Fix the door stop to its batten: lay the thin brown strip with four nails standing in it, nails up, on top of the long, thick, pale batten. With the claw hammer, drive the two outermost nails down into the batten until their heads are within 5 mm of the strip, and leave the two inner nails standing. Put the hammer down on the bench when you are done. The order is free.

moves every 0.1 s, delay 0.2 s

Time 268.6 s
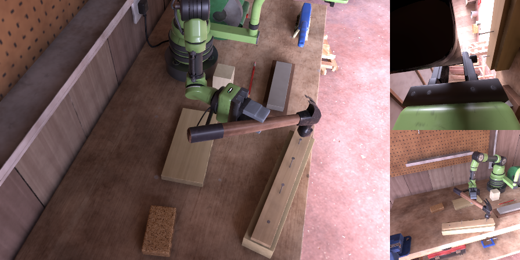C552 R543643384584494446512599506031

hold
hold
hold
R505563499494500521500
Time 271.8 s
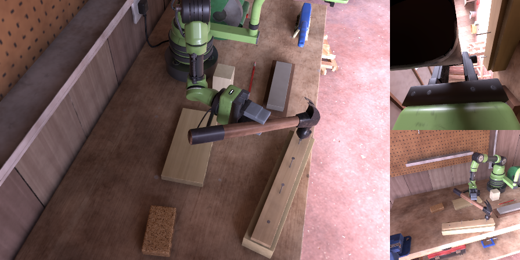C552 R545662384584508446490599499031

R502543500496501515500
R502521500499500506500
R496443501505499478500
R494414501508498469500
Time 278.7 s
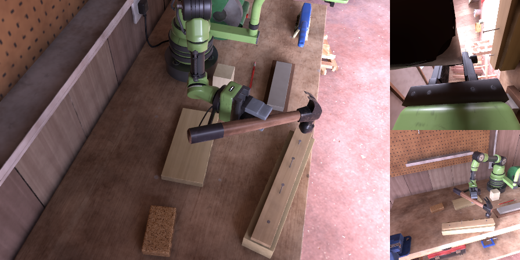C552 R545655384584502446498600502031

R499480501502499493500
R502543500496500515500
R502521500498500507500
R497455501504500483500
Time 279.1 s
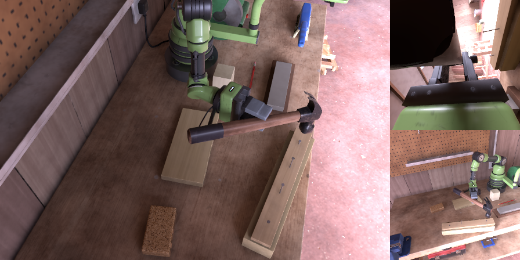C552 R546659384584506446494600501031

R499480501502500493500
R502542500496501514500
R502521500498500506500
R497454501504499483500
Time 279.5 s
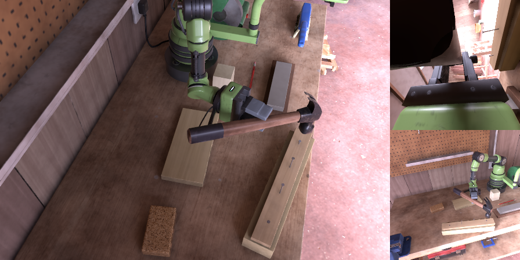C552 R546659384584506446494600501031

R499480501502499494500
R502543500496500515500
R502521500498500506500
R496443501505500478500
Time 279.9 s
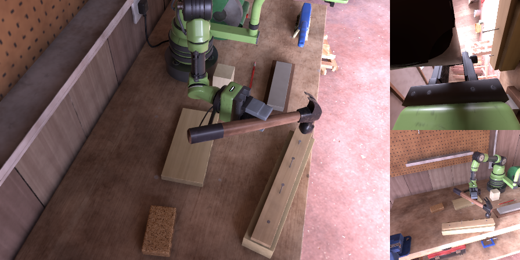C552 R546655384584503446498600502031

R494415502508499470500
R495435501
R498473500502499489500
hold
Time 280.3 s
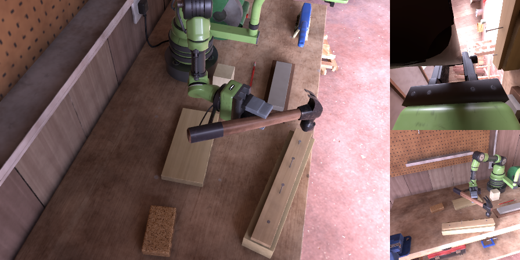C552 R545644384584492446513599506031

hold
hold
R505564499494501522500
R508609499490501538500
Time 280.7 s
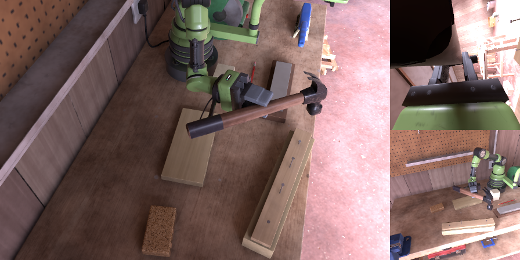C552 R545642384584490447516599506030

R505554502495500518500
R499466503503499486500
R500483502502499494500
R503544500496500515500
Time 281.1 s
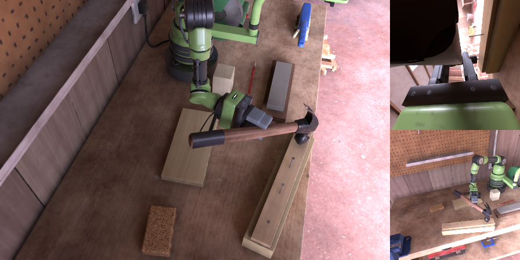C552 R546658384584504446496600501031

R502521500498500506500
R497455502504499482500
R499481502502499494500
R502543500496500515500
